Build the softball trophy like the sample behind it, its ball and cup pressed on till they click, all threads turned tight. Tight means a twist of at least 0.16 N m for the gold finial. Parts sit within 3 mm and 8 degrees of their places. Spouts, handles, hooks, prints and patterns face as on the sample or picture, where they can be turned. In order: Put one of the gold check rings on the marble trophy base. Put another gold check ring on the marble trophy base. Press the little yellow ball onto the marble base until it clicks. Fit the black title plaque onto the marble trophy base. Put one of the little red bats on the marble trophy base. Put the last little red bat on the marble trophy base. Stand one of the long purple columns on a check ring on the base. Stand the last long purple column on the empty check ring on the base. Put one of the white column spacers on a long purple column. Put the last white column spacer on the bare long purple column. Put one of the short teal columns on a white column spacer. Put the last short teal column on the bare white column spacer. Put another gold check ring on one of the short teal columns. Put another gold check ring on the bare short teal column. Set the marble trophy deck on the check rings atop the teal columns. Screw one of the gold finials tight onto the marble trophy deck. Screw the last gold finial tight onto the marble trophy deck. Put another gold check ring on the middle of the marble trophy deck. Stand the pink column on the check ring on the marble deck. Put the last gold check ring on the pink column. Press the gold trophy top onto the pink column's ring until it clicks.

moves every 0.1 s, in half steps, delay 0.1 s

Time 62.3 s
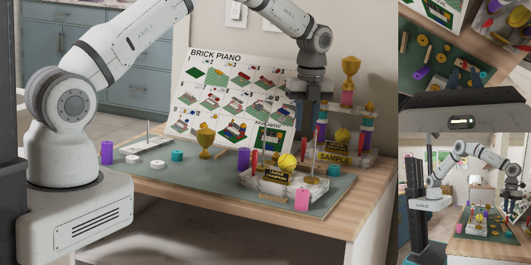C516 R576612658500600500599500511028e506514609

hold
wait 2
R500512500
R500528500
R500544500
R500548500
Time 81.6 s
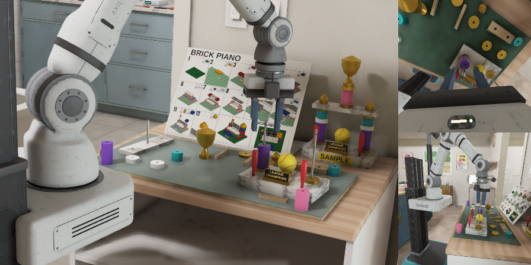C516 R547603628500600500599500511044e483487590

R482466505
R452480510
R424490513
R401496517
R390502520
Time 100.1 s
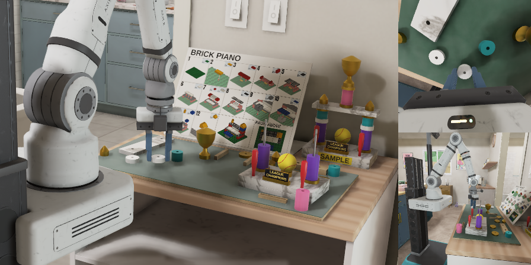C516 R484630645500600501599500512034e464488608

R564418478
R576422475
R581428472
R584434472
R588440471
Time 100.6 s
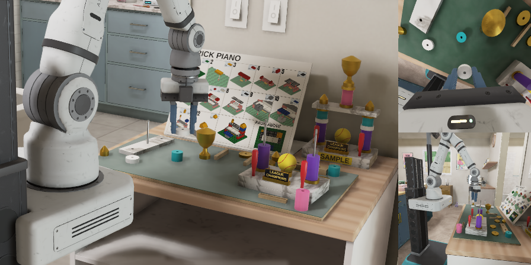C516 R500610640500600501599500512034e462480592

R591444471
R594446471
R595450469
R597454470
R597462470
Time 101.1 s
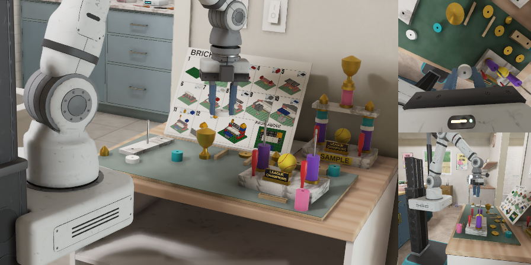C516 R523596632500600501599500511034e466480585

R594468471499502499500
R580480474
R563492480
R539506488
R521512492
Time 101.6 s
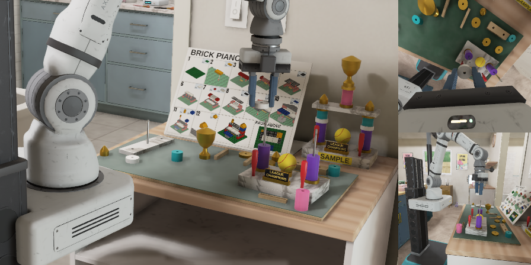C516 R545589625500600500599500511034e475482584

hold
hold
R499500501
hold
hold
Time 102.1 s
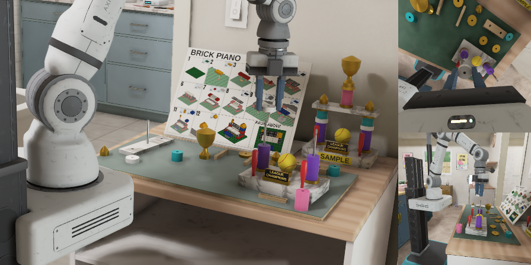C516 R547591624500600500599500511034e477483585

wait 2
R499506510
R499512521
R499520524
R498522517
R499522507
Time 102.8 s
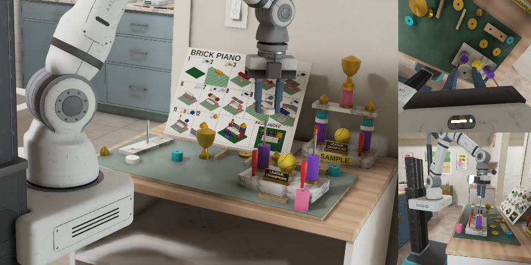C516 R547594628500600500599500511034e479485587

R500520503
R500520500
R500524500
R500538500
R500554500
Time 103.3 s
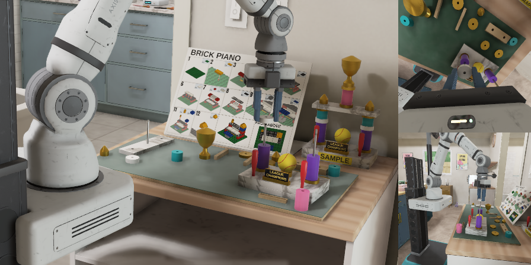C516 R547599629500600500599500511034e481486589

R500560500
R500580500
R501584501
R500532500
R500506500
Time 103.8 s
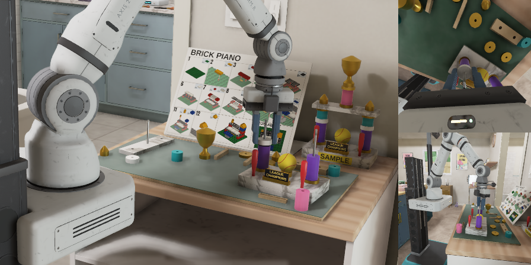C516 R547613629500600500599500511034e487491592

hold
hold
hold
R500498500500500500511
hold
hold
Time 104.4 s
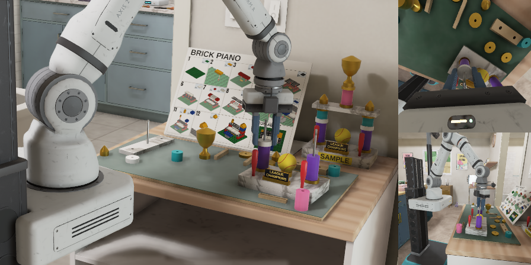C516 R547613629500600500599500511035e488491593

hold
R500500500
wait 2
R500486500500500500504
R500466500
R500438500
R499422499
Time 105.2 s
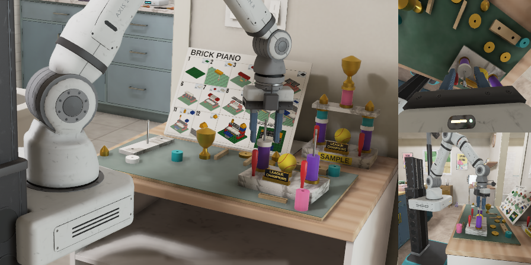C516 R547610629500600500599500511047e486490592

R497424500
R490438502
R473462508
R451482514
R423506523
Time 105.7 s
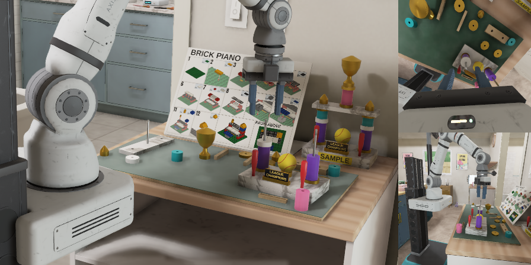C516 R545594629500600500599500511049e478484587

R403522530
R392536533
R391542531
R391548531
R393550531500498503500
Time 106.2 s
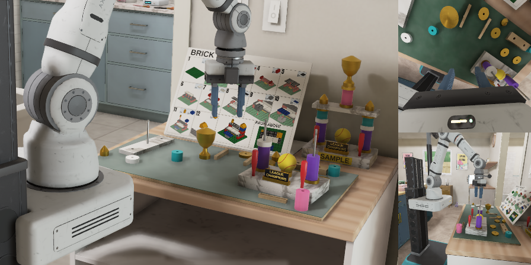C516 R522600636501600500599499511049e468481589

R393552531
R393552531
R393554531
R396554531
R399556531
